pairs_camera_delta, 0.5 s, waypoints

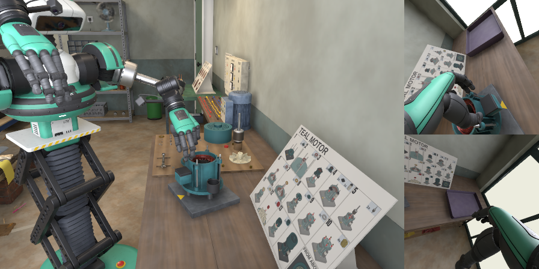R -312 -86 557, 0 94 35, 80 21 -56, 96, tips 15 -12 123, 21 106 124, 4 106 125, -13 107 122, -28 104 102. L -58 57 867, 9 92 38, -46 -30 83, 52, tips 15 -13 124, 24 -80 125, 6 -81 126, -10 -41 65, -21 -40 59. Base. Camera 539, 0 -94 -35

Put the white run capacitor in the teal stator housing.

R: position x=+0 y=+0 z=+0 | L: position x=+0 y=-3 z=-1 rotation rx=+0.1 ry=+0.0 rz=+0.1 grip=-1 thumb thumb_x=+0 thumb_y=+0 thumb_z=+0 index index_x=+0 index_y=-1 index_z=+0 middle middle_x=+0 middle_y=+0 middle_z=+0 ring ring_x=+0 ring_y=+1 ring_z=+1 little little_x=+0 little_y=+0 little_z=+1 | base forward=+0 left=+0 turn_left=+0.0
